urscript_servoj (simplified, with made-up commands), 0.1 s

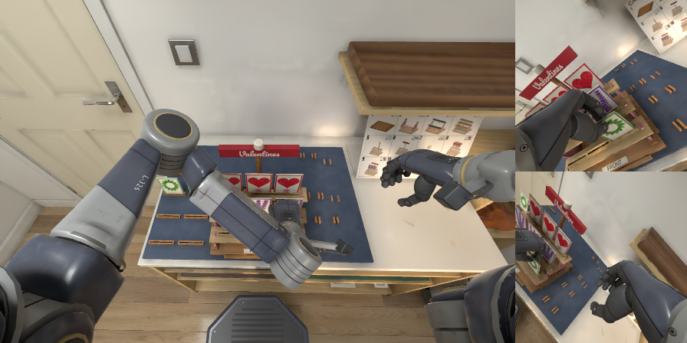R joints 92 56 -58 133 75 -98 8, 340 -292 364, -1 0 -100, 96 29 -1, 32, tips 15 23 124, 21 70 126, 4 70 125, -12 71 122, -27 73 109. L joints -14 77 -116 104 32 -96 128, 342 -84 188, 16 -1 -99, -99 2 -16, 0, tips 15 -40 123, 24 -52 125, 7 -52 125, -11 -43 56, -22 -42 51. Torso joints 715. Base. Head 0 54. Camera 106 -2 766, 58 0 -81, 0 -100 0
right: servoj([1.6020, 0.9829, -1.0120, 2.3161, 1.3071, -1.7120, 0.1322])
right: rq_move(170)
right: set_thumb([0.015, 0.023, 0.124])
right: set_index([0.021, 0.070, 0.126])
right: set_middle([0.004, 0.070, 0.125])
right: set_ring([-0.012, 0.071, 0.122])
right: set_little([-0.027, 0.073, 0.109])
left: servoj([-0.2364, 1.3495, -2.0282, 1.8165, 0.5663, -1.6806, 2.2395])
left: rq_move(255)
left: set_thumb([0.015, -0.040, 0.123])
left: set_index([0.024, -0.052, 0.125])
left: set_middle([0.007, -0.052, 0.125])
left: set_ring([-0.011, -0.043, 0.056])
left: set_little([-0.022, -0.042, 0.051])
set_torso([0.715])
set_base([0.000, 0.000, 0.0000])
set_head([0.0002, 0.9505])

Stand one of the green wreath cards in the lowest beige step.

right: servoj([1.6006, 0.9836, -1.0121, 2.3167, 1.3066, -1.7121, 0.1341])
right: rq_move(169)
right: set_middle([0.004, 0.071, 0.125])
left: servoj([-0.2480, 1.3367, -2.0385, 1.7991, 0.5560, -1.6833, 2.2411])
left: set_thumb([0.016, -0.057, 0.116])
left: set_index([0.021, -0.044, 0.121])
left: set_middle([0.005, -0.044, 0.121])
left: set_ring([-0.010, -0.042, 0.056])
left: set_little([-0.021, -0.041, 0.052])
